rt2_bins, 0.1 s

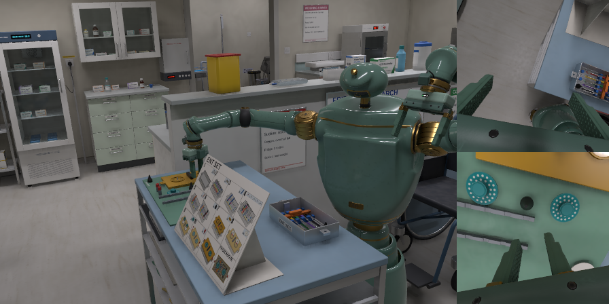R 393 -619 94, 0 1 -100, -100 6 0, 33. L 477 262 389, 41 -18 -89, -38 -93 1, 110. Base. Camera 1574 504 679, -75 -60 -29, -61 79 -5

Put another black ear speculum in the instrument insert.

0 127 121 121 128 127 124 178 128 128 128 128 128 128 0 128 128 128
